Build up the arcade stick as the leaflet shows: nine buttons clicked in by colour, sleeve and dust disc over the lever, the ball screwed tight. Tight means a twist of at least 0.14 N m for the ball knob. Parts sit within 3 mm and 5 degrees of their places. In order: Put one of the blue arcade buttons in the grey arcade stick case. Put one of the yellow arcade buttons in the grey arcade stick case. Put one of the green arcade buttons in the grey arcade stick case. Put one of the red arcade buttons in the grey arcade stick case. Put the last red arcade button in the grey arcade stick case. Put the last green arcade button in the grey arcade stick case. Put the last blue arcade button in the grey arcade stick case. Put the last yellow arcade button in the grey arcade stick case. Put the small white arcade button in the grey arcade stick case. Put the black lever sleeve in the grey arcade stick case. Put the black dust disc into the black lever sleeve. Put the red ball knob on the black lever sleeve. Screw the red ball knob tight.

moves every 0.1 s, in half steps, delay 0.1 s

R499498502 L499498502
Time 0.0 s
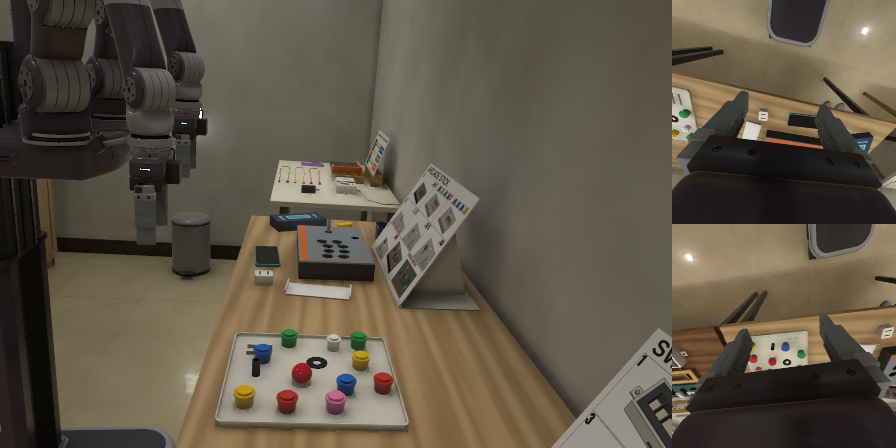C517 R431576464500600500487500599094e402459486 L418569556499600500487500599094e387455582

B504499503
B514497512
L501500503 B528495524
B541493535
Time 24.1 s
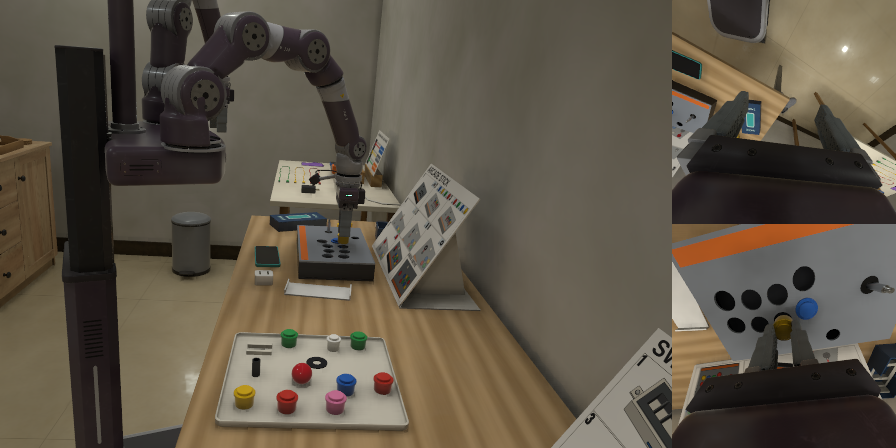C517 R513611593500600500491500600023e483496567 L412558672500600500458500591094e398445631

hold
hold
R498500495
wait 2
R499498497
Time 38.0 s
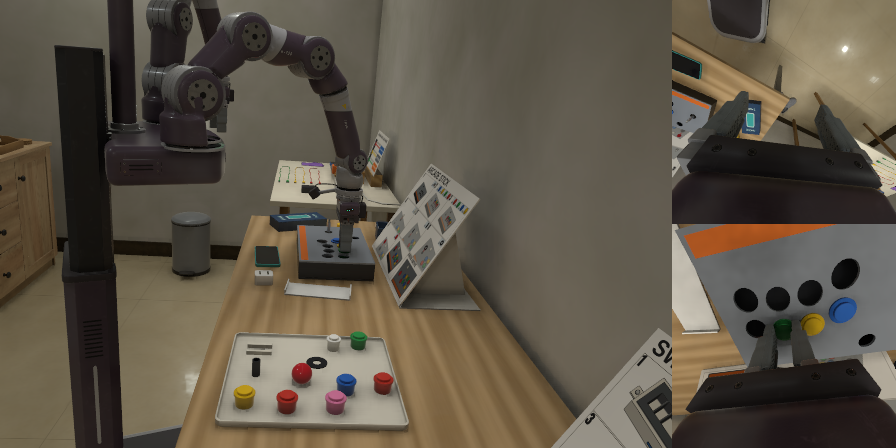C517 R514618583500600500490500600023e486500563 L412558671500600500458500591094e398445632

R499516497
R499506497
R499496497
R499492497
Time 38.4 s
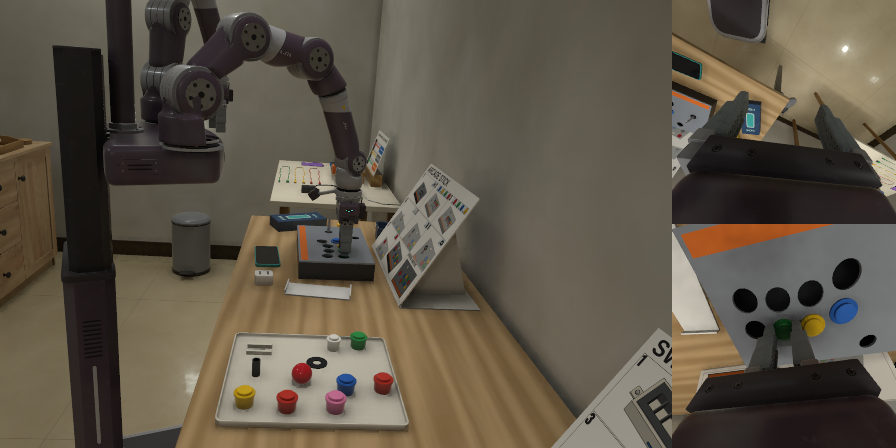C517 R514618583501600500490500600023e486501563 L412558671500600500458500591094e398445632

hold
hold
R499492497500500500510
R499492497500500500505
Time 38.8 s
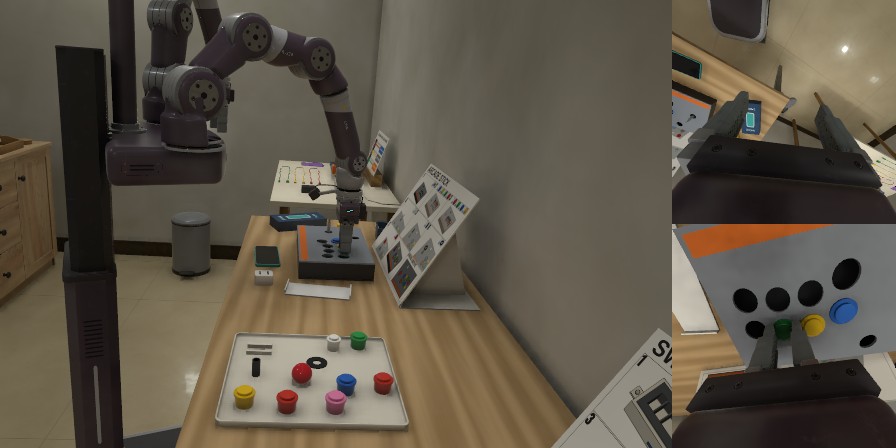C517 R514618583500600500490500600023e486500563 L412558672500600500458500591094e398445631

hold
hold
hold
hold
hold
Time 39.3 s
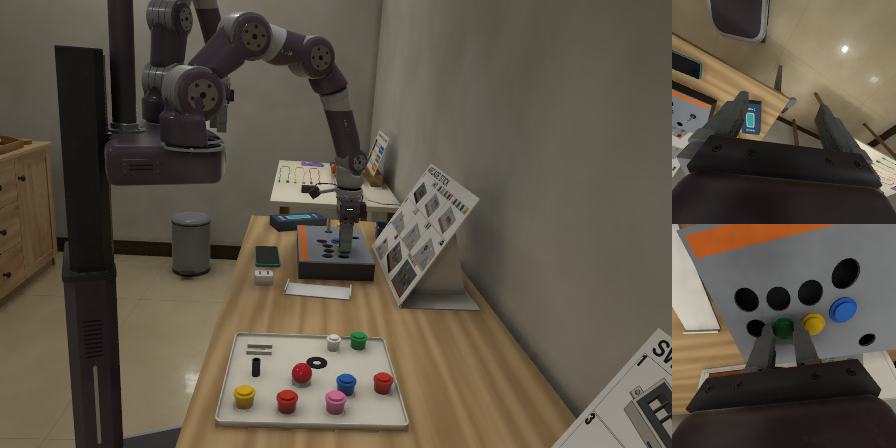C517 R514617583500600500490500600028e486500563 L412558672500600500458500591094e398445632

hold
R499488497
R497474496
R497454487
R495442470500500500504
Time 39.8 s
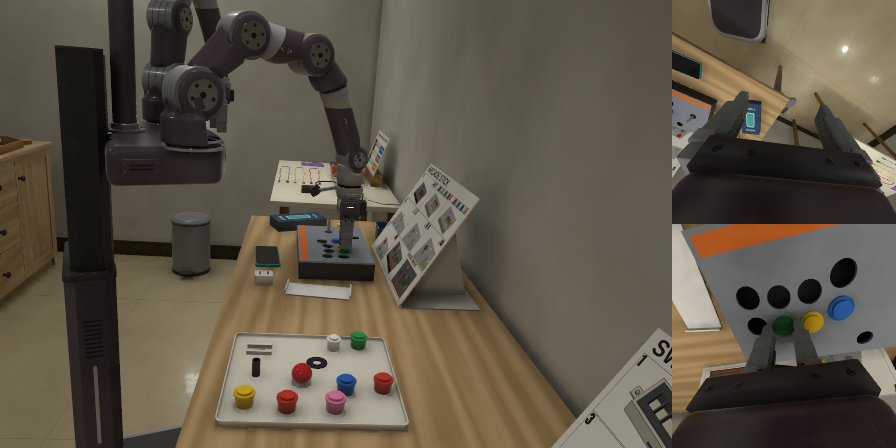C517 R514615583500600500490500600028e485497562 L412558671500600500458500591094e398445632

R492452442
R488472413
R484488395
R483496388e498482434 Le500498500
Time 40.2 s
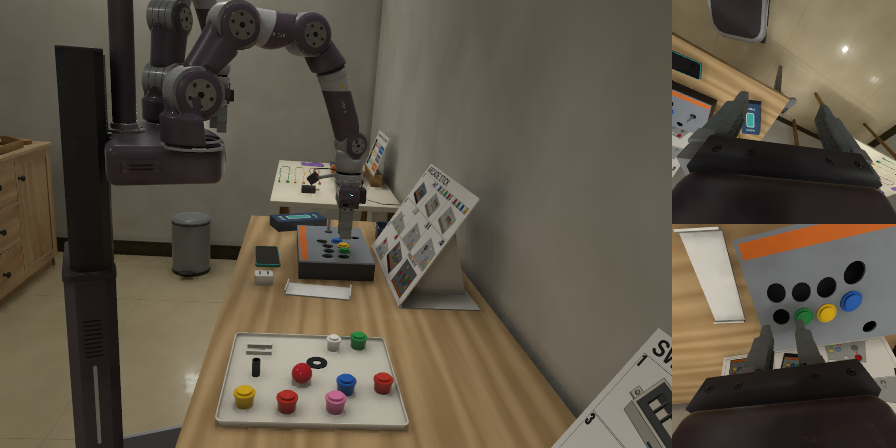C517 R513606571501600500490500600032e484487554 L412558672500600499458501591094e398445632

R483498384
R482498385
R480500384
R480500384
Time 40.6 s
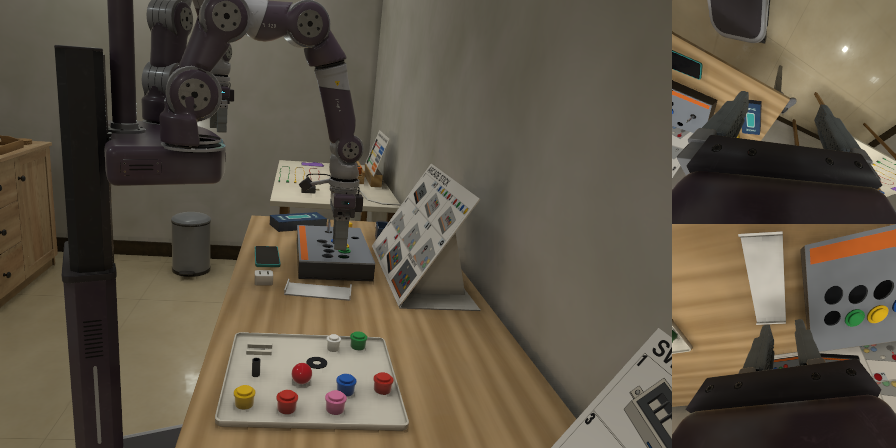C517 R509605548500600501490499600032e483484540 L412558671500600499458500591094e398445632

R480500384
R483498384
R481500383
R480500384
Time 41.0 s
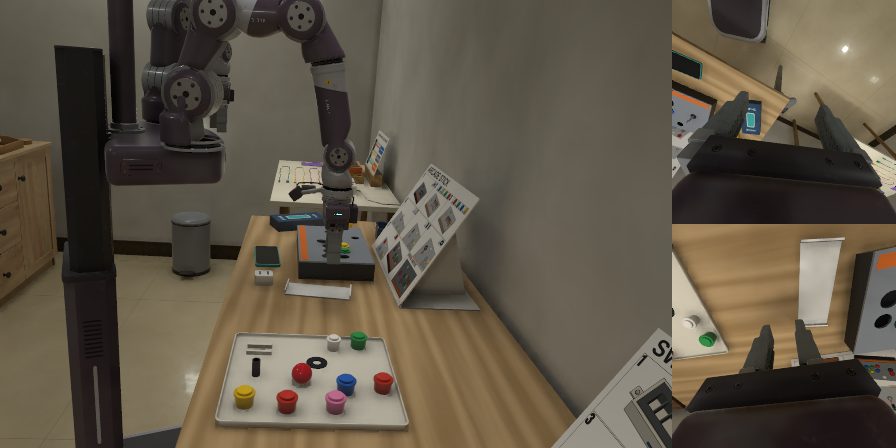C517 R506605524500600501490499600032e483482523 L412558671500600499458500591094e398445632

R481500383
R483498384
R481498383
R481500383
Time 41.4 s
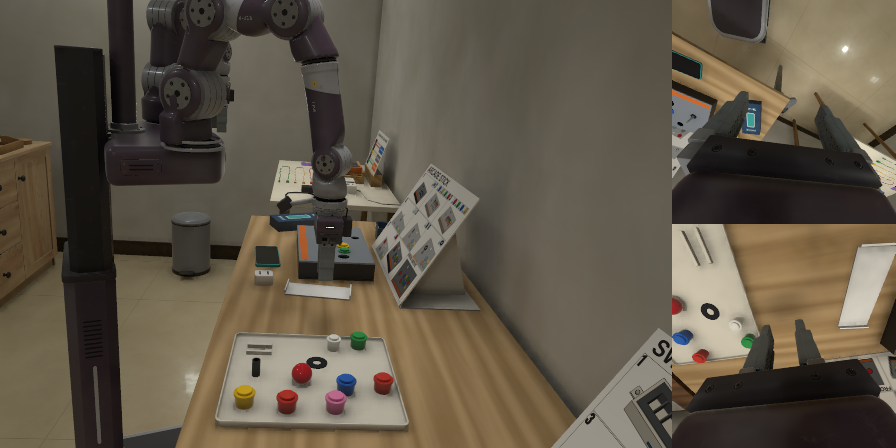C517 R503605500501600501490499600032e480482507 L412558671500600500458500591094e398445632

R481500383
R482500385
R482502385
R482506385
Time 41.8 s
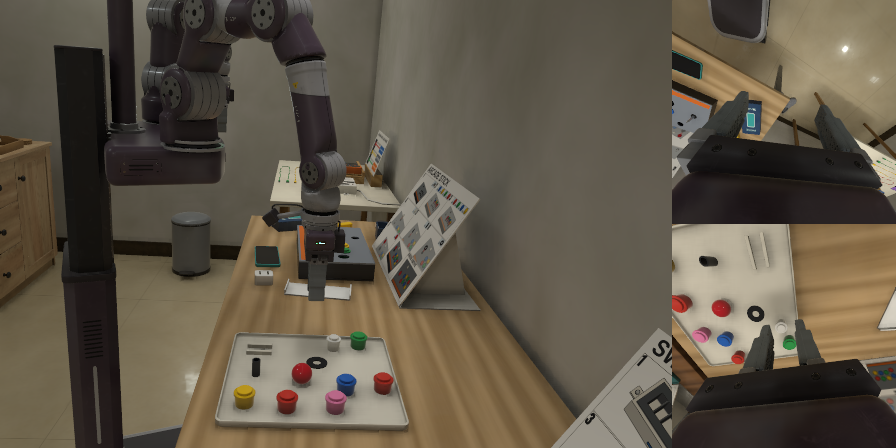C517 R499605476501600501490499600032e476485492 L412558671500600500458500591094e398445632

R482514385
R481522387
R482530390
R482536394
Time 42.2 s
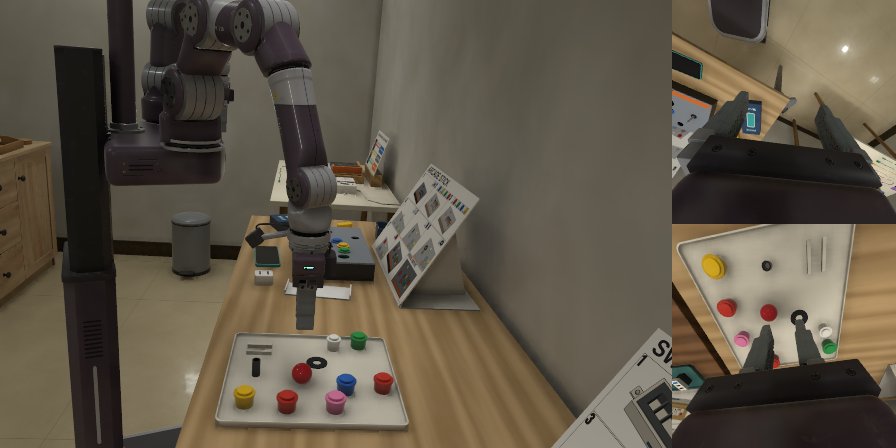C517 R496608452501600501490499600032e472492478 L412558671500600500458500591094e398445632

R486536410
R489534425
R491532446
R494530468
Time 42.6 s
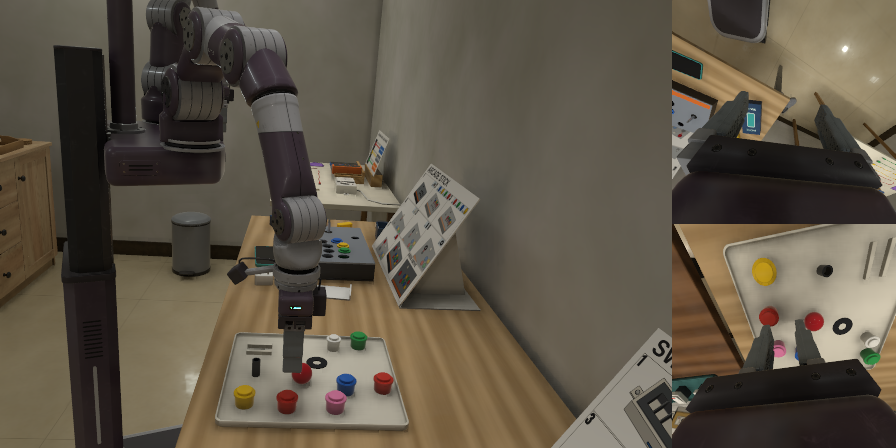C517 R494616433500600501490499600032e469504467 L412558671500600500458500591094e398445632

R495526484
R496522494
R498512499
hold
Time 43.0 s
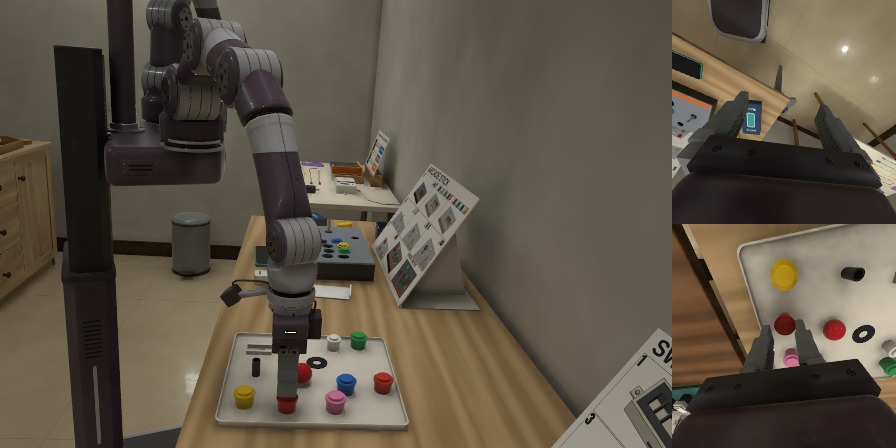C517 R493622428500600500490500600032e469511464 L412558671500600500458500591094e398445632

hold
hold
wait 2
R500498504
hold
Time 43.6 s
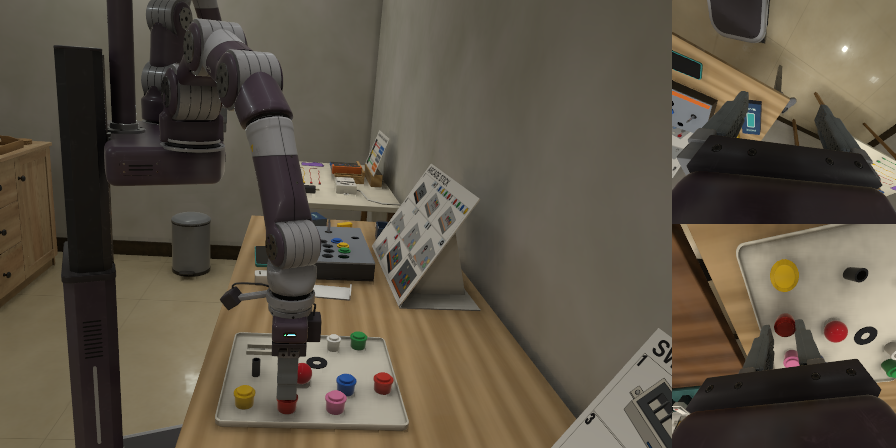C517 R493622428500600500490500600032e469511464 L412558671500600500458500591094e398445632

hold
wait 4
R501504503
R504510502
R502512501
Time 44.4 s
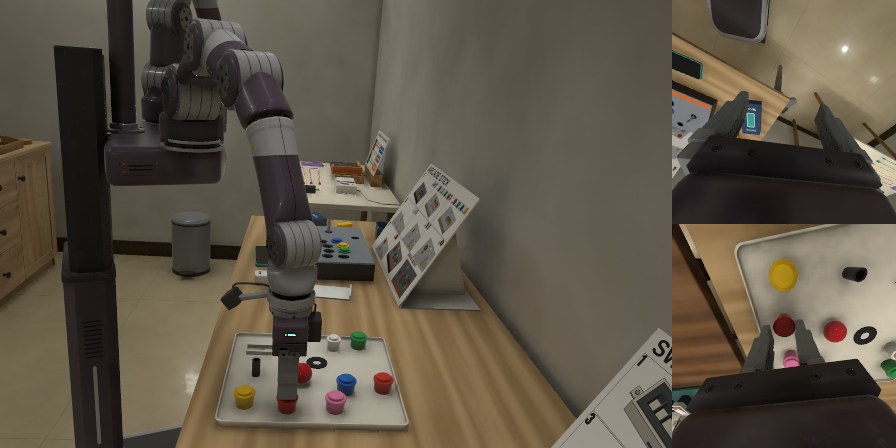C517 R493623428500600500490500600032e469511464 L412558671500600500458500591094e398445632

R500510500
R499506502
hold
hold
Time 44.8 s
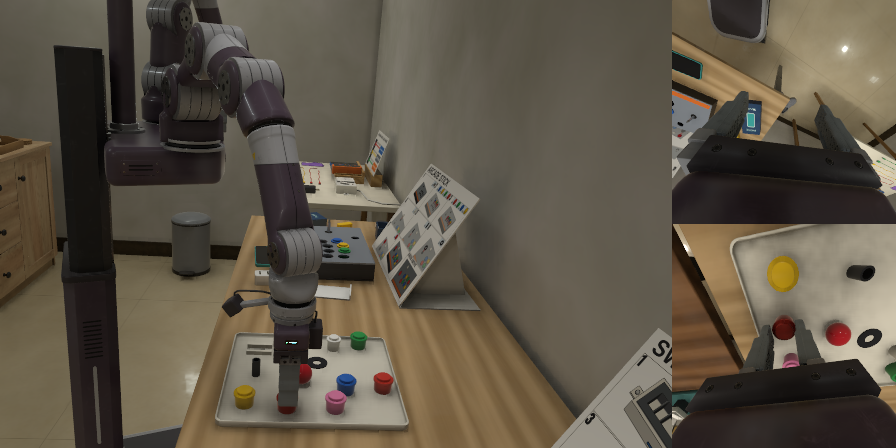C517 R494625428500600500490500600032e469514464 L412558671500600500458500591094e398445632

R499498502500500500468
hold
hold
hold
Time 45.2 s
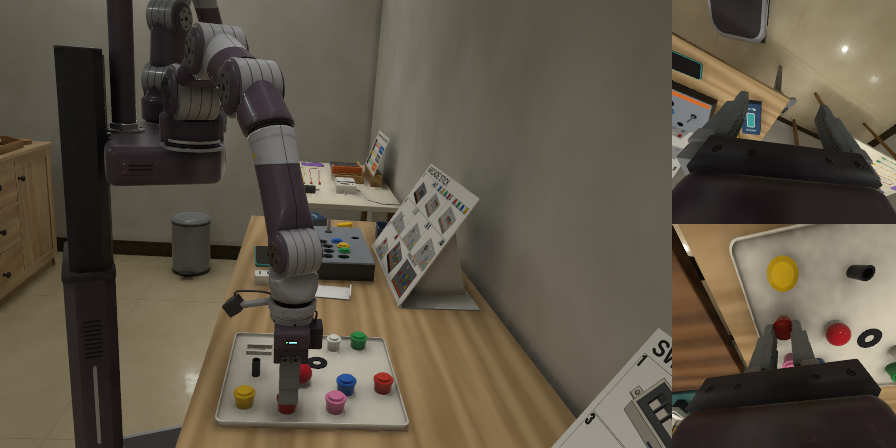C517 R494625428500600500490500600023e469514464 L412558671500600500458500591094e398445632

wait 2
R499486502
R499472502
R498446504
R499426511
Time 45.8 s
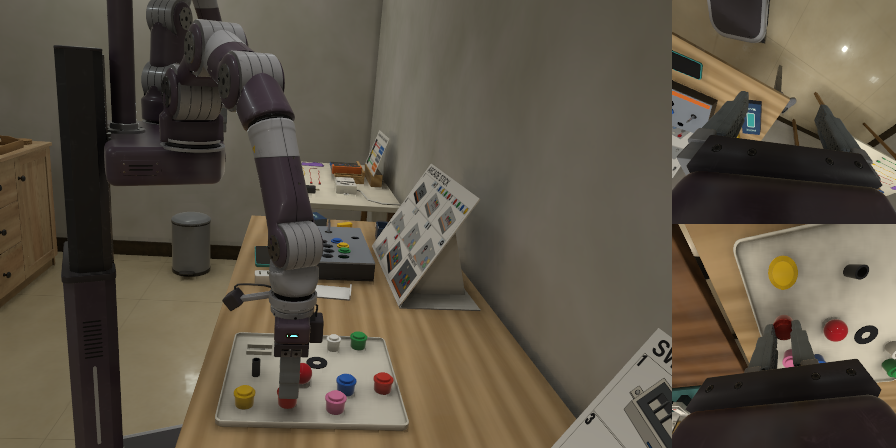C517 R494622428500600500490500600023e469511464 L412558671500600500458500591094e398445632

R504420531
R507428557
R511454584
R516478605
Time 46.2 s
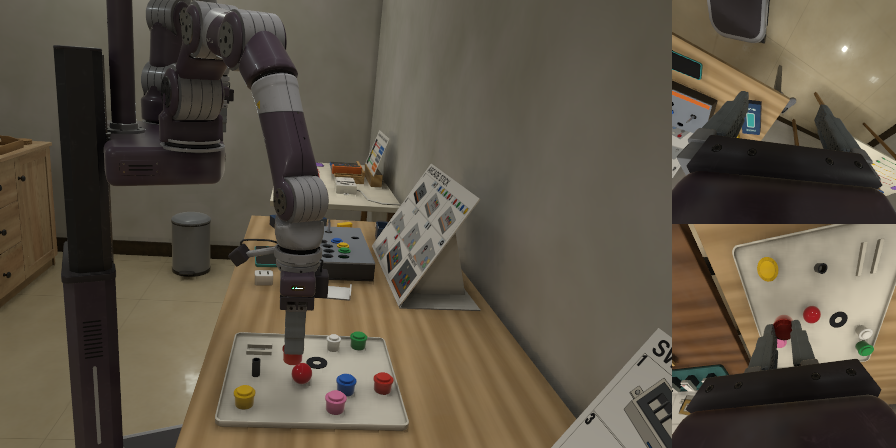C517 R495606437501600499491501600023e469496470 L412558671500600500458500591094e398445632

R518492615
R515498616
R514500617
R515498616
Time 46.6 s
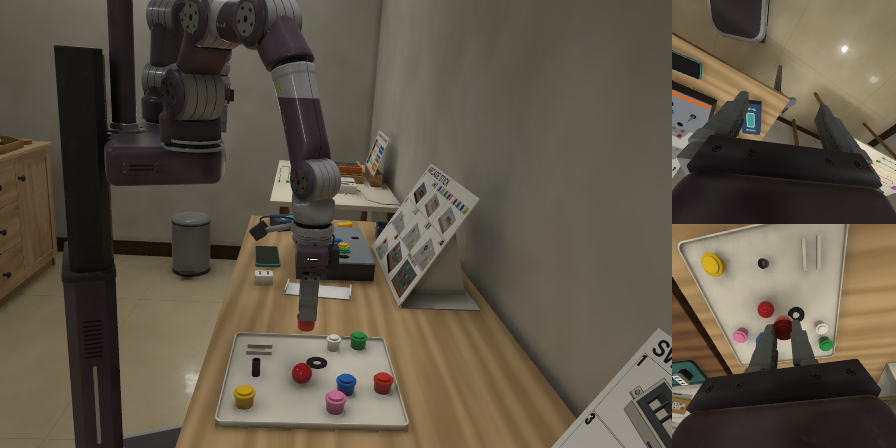C517 R498605460500600499491501600023e473488482 L412558671500600500458500591094e398445632

R516498618e519486568 Le500498500
R515498616
R516500618
R517500616
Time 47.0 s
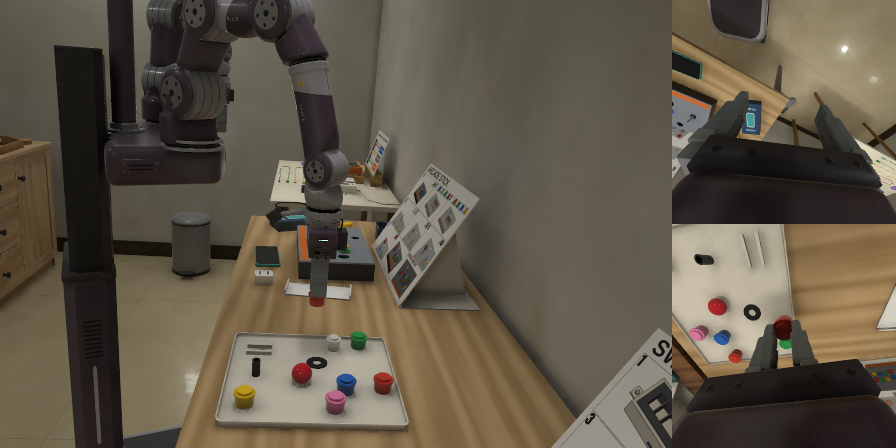C517 R501605484500600499491501600023e477484496 L412558671500600500458500591094e398445632

R516500618
R515498616
R515498616
R515498616
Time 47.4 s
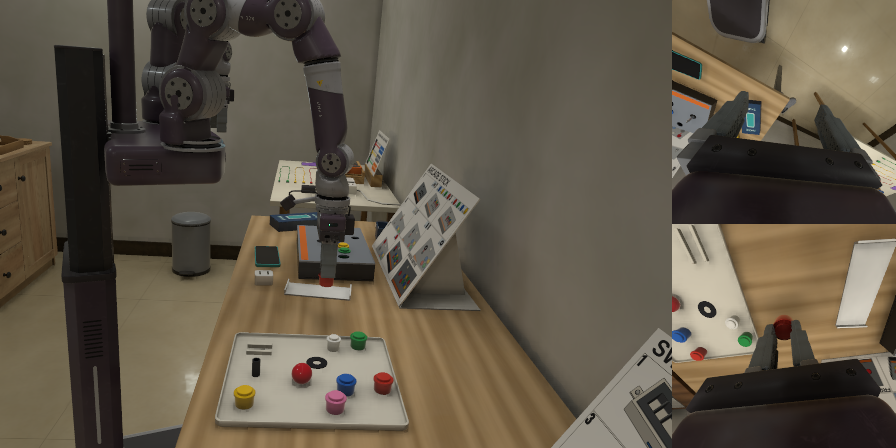C517 R505605508500600499491501600023e481483512 L412558671500600500458500591094e398445632

R514500617
R514500617
R516500618
R515502616
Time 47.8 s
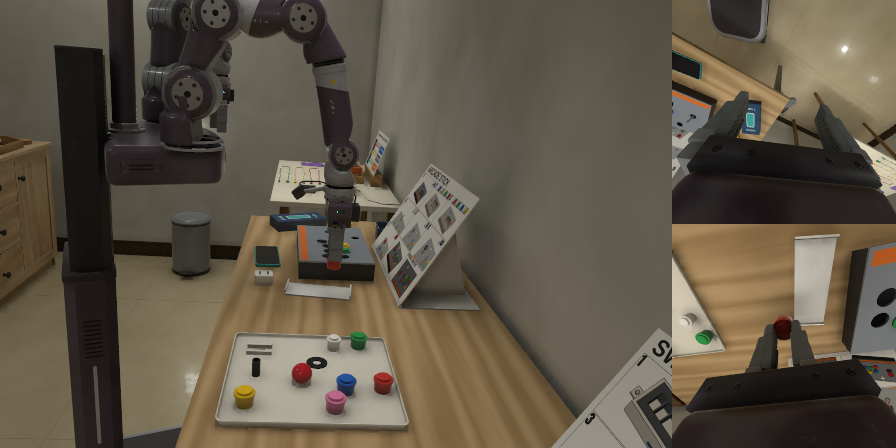C517 R508605533500600499491501600022e484483529 L412558671500600500458500591094e398445632

R515504616
R516504614
R514504608
R512506600
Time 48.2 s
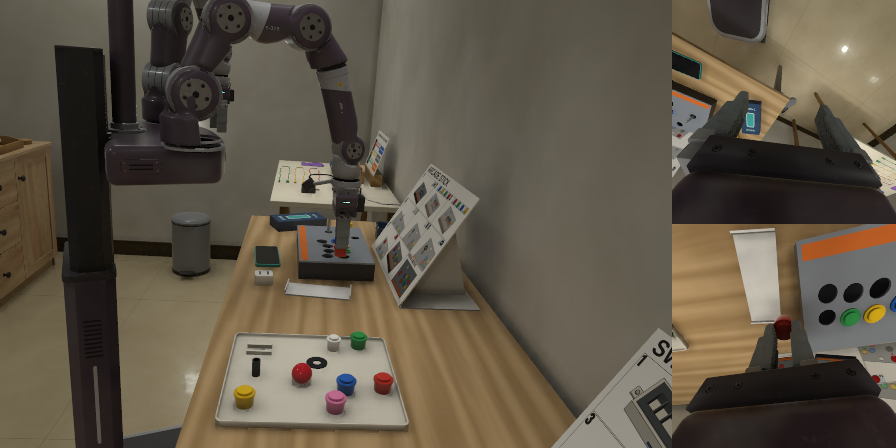C517 R511606557500600499491501600022e484486544 L412558671500600500458500591094e398445632

R511508580
R507512557
R502516530
R502518514
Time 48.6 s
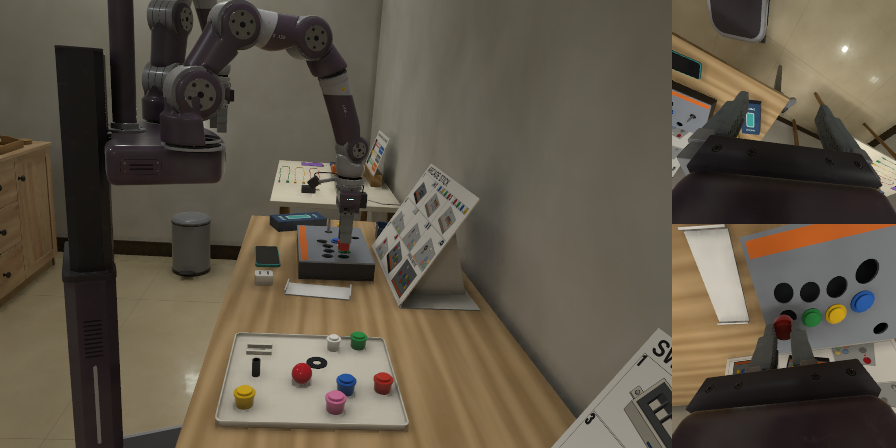C517 R513608572500600499490501600022e484490555 L412558672500600500458500591094e398445632

R501512503502502501500
hold
hold
hold
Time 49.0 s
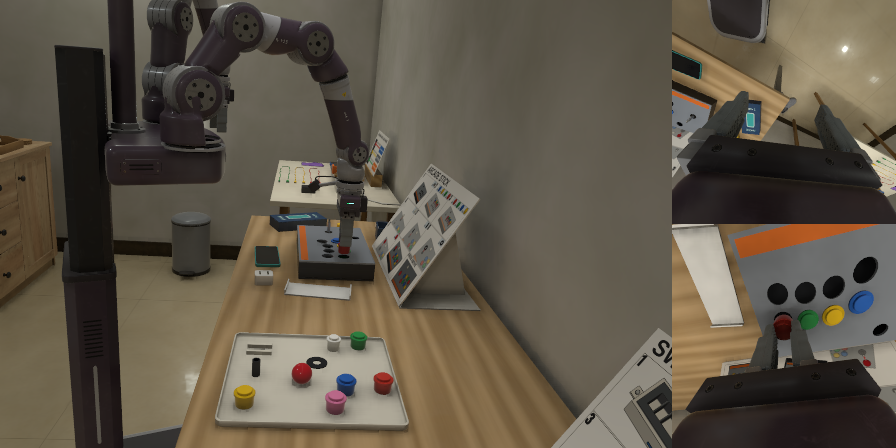C517 R514611573500600500491500600022e485493556 L412558671500600500458500591094e398445632

hold
hold
R497500496
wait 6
R501504498
R501510498501500498500
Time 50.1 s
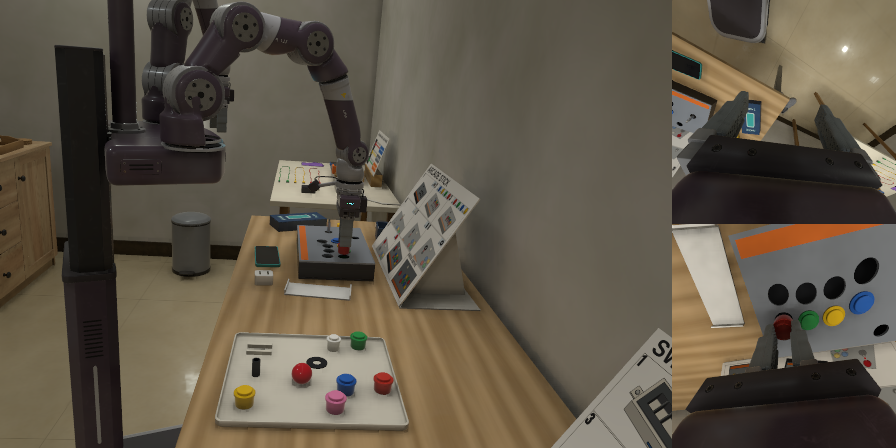C517 R513611573500600500491500600022e485493556 L412558671500600500458500591094e398445632

R499514497
R497514496
R499520497
R501526498
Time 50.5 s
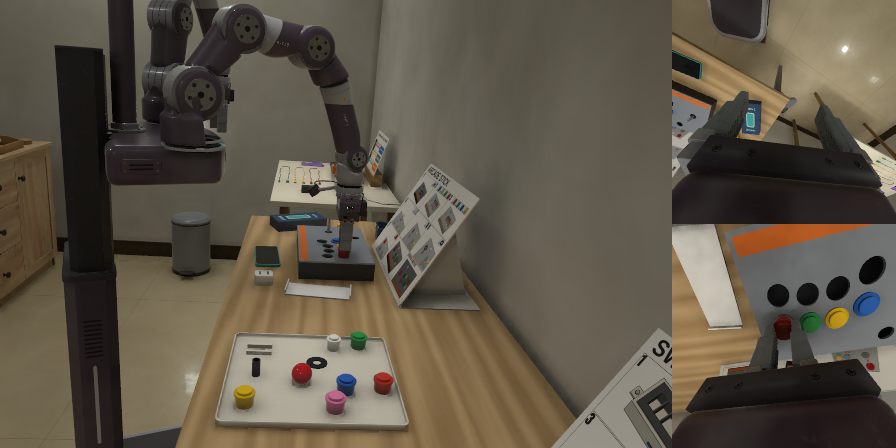C517 R514614573500600500491500600022e486495556 L412558671500600500458500591094e398445632

R498530499
R498528499
R499518497
R499516497
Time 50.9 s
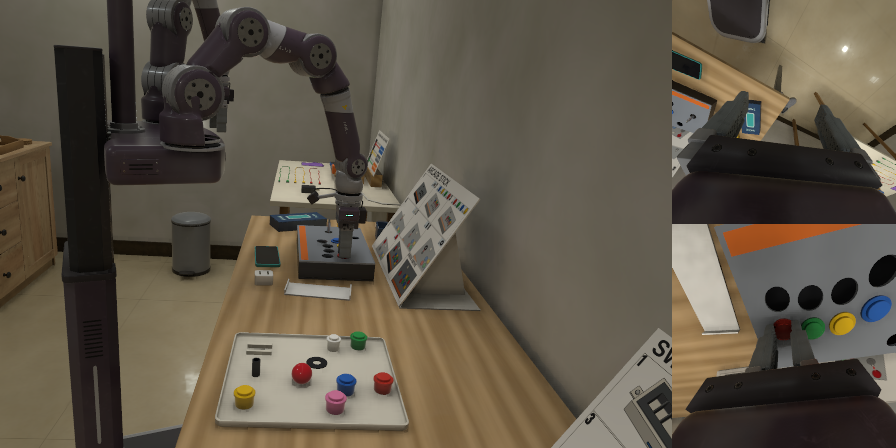C517 R514618573500600500491500600023e487499557 L412558671500600500458500591094e398445632

R499506497
R499496497
R499492497
hold
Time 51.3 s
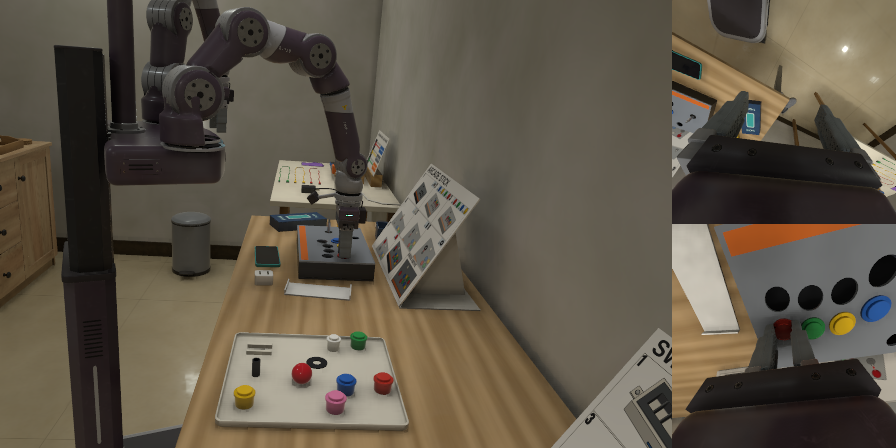C517 R514618573500600500491500600023e487499557 L412558672500600500458500591094e398445632

hold
R499492497500500500510
R499492497500500500505
hold
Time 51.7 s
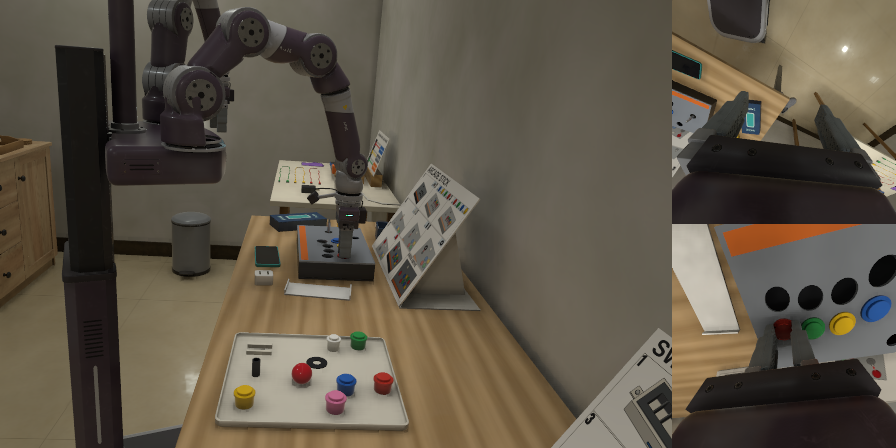C517 R514618573500600500491500600024e487499557 L412558672500600500458500591094e398445632

hold
hold
hold
R498488499
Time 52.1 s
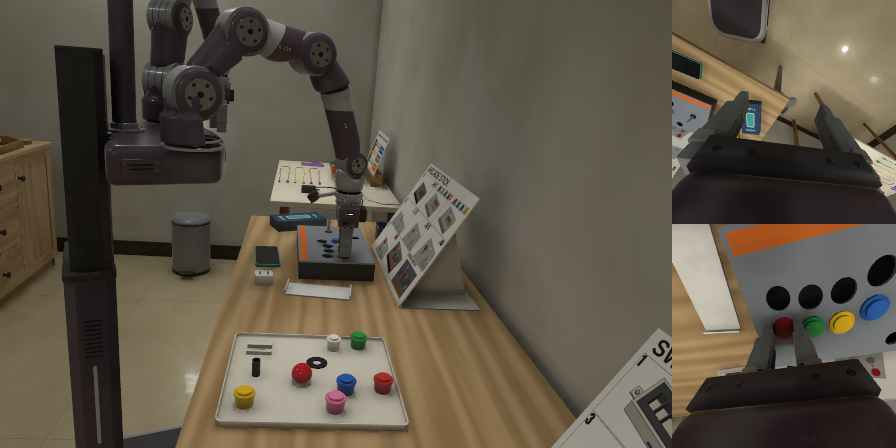C517 R514617573500600500491500600028e487498557 L412558671500600500458500591094e398445632

R499474497
R499454488
R502444474500500500504
R506452445
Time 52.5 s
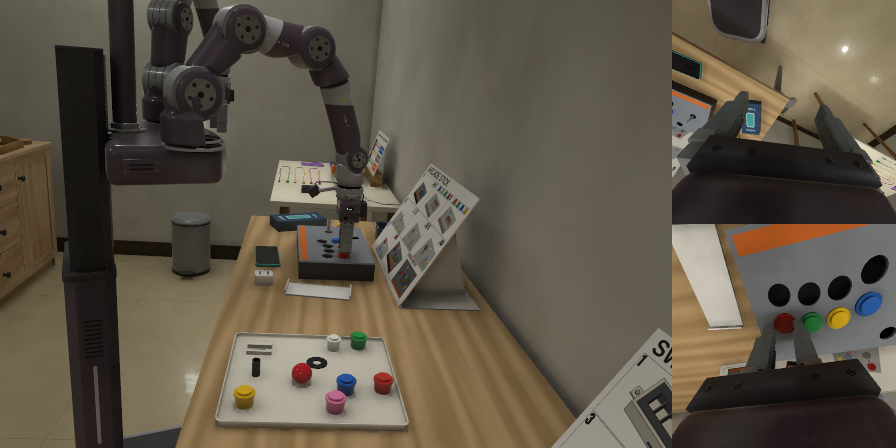C517 R514612572500600500491500600028e486494556 L412558672500600500458500591094e398445632

R510470415
R512486396
R513496390
R513498387
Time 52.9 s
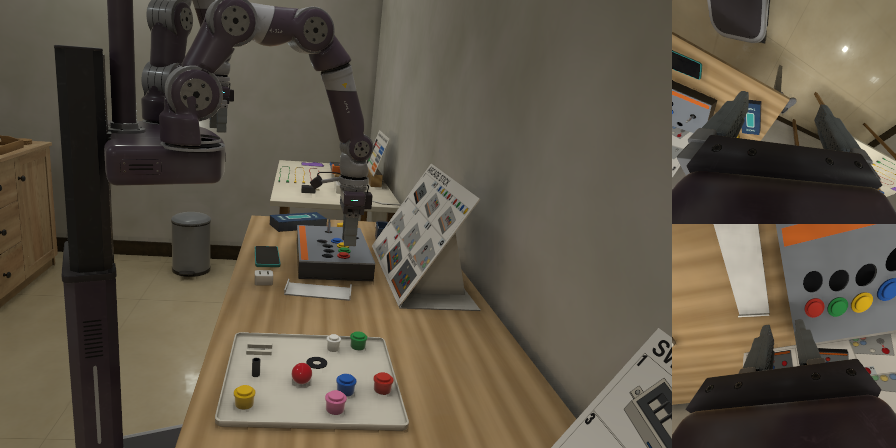C517 R516605557500600501491499600032e486486545 L412558671500600499458500591094e398445632

R513498386
R513500386
R512500385
R513500387
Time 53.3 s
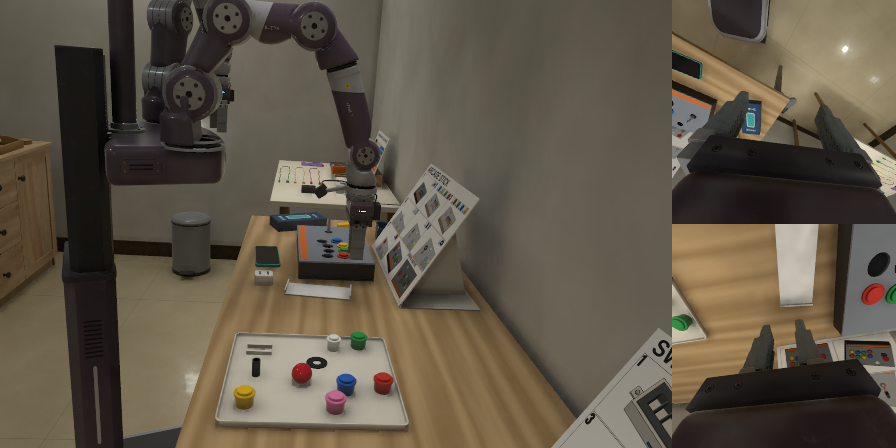C517 R520605533500600501491499600032e488486529 L412558671500600500458500591094e398445632

R513500386
R513500387
R513498386
R513498386
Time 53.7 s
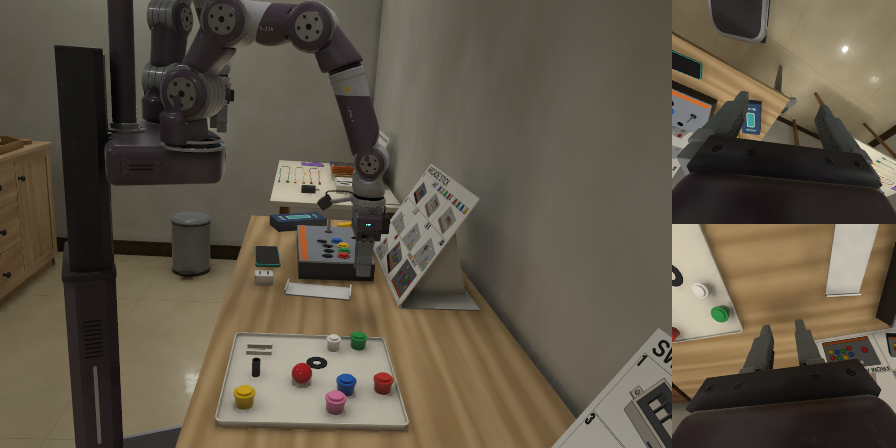C517 R523605510500600501491499600032e489487514 L412558671500600500458500591094e398445632

R513500387
R511504386
R513508387
R513516387
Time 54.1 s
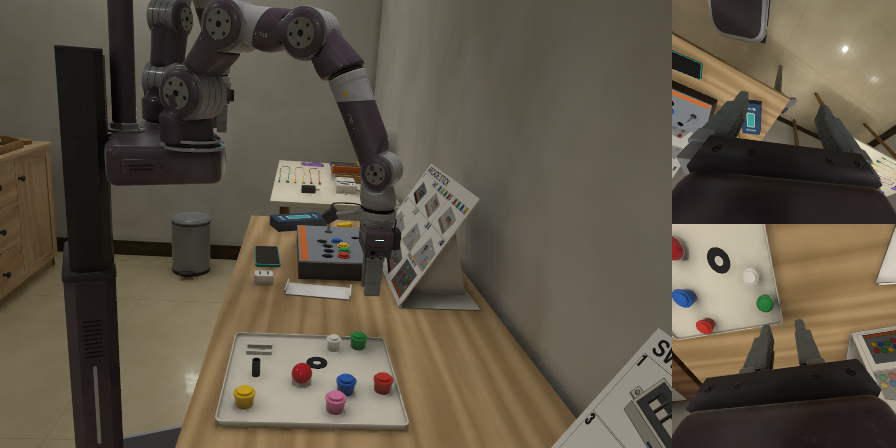C517 R526605486500600501491499600032e489491500 L412558671500600500458500591094e398445632

R513522390496498498500
R512530392
R512536398
R510536411
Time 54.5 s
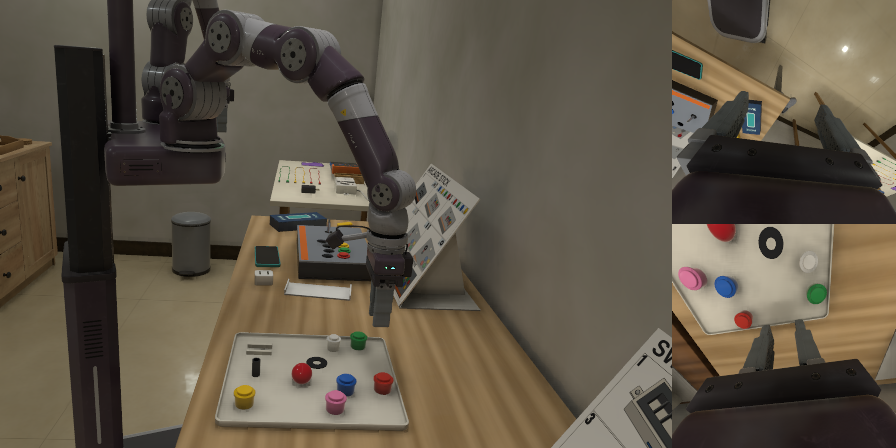C517 R529610463500600501490499600032e489502487 L412558671500600500458500591094e398445632

R506534427
R503530450
R502530470
R501526485
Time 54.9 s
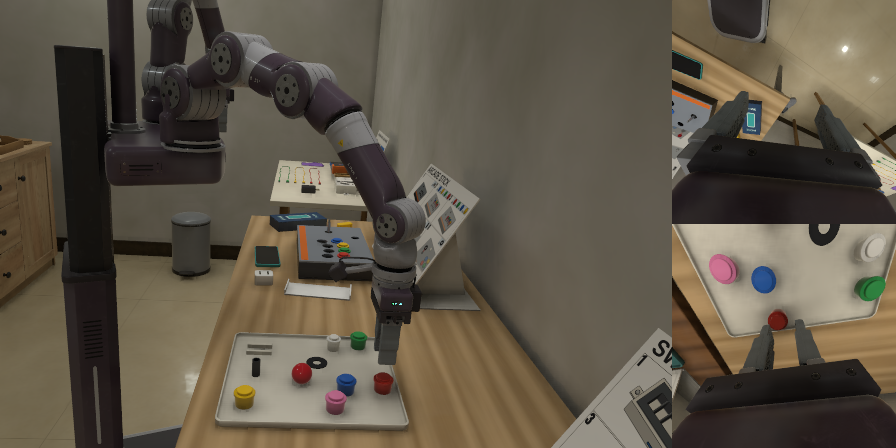C517 R531617447500600501490499600032e489515479 L412558671500600500458500591094e398445632

R499522493
R499512497
hold
R499498502500500500500
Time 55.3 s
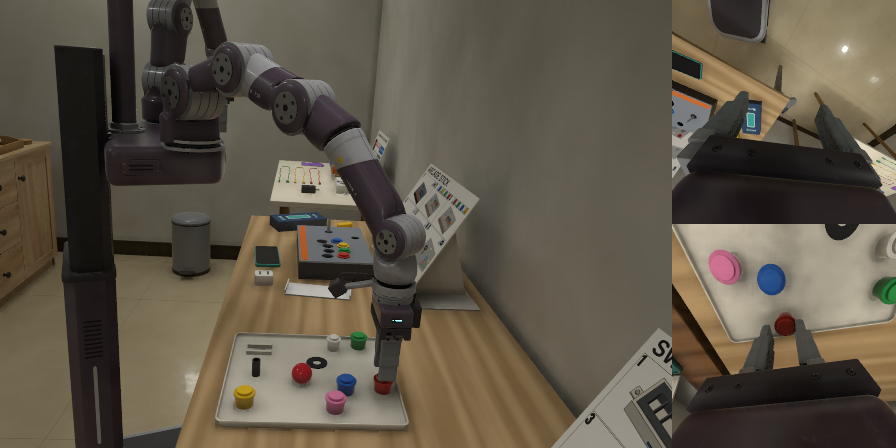C517 R532622445500600500490500600032e489521478 L412558671500600500458500591094e398445632

hold
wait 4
R498496504
hold
hold
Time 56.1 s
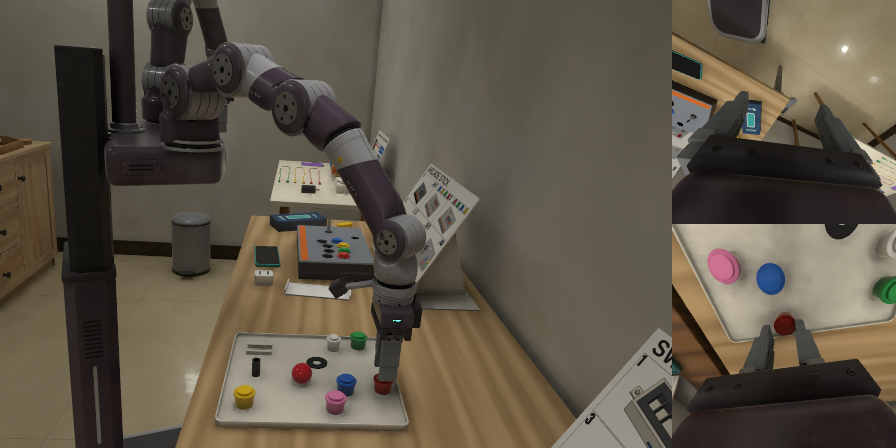C517 R532622445500600500490500600032e489521478 L412558671500600500458500591094e398445632

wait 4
R497504501
R496510503
R498512504
R498512504
